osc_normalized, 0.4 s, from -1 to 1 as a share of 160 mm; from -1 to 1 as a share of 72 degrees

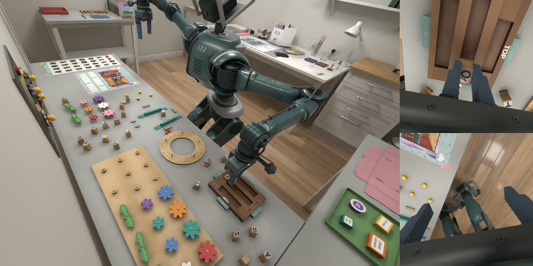R 331 -331 282, 0 -1 -100, -51 -86 1, 110. L 123 560 61, 0 0 -100, 93 38 0, 17. Base. Camera 423 861 598, -31 -68 -66, -94 30 13

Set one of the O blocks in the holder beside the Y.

[0.000, 0.000, 0.000, 0.000, 0.000, 0.000, -1.00, -0.004, -0.004, -0.019, 0.000, 0.000, 0.000, 0.82, 0.000, 0.000, 0.000]
